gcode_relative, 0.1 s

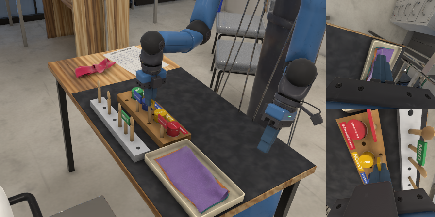R 508 -47 129, 0 0 -100, 100 -5 0, 5. L 412 384 188, 40 6 -91, 90 12 41, 0. Base. Camera 1084 809 790, -50 -67 -56, -82 57 6

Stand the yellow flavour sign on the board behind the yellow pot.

T1 G91 G1 X0.1 Y0.0 Z-2.1 A0.0 B0.0 C0.0 S5.0
